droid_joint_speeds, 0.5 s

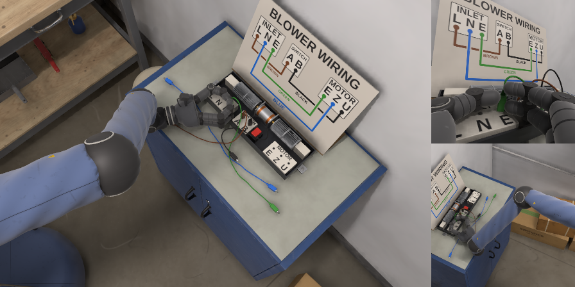R joints 78 23 -133 70 -50 -88 -89, 1008 -413 62, 80 -60 3, -60 -79 13, 5, tips 0 -16 159, 15 10 160, -15 13 161. Torso joints 902. Base. Camera 536 -736 1184, 28 23 -93, 64 -77 0

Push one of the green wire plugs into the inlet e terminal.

[0.00, 0.00, 0.00, 0.00, 0.00, 0.00, 0.00, 0.86, 0.000, -0.016, 0.002, 0.000, 0.022, 0.001, 0.000, 0.021, 0.001, 0.000, 0.000, 0.000, 0.000]
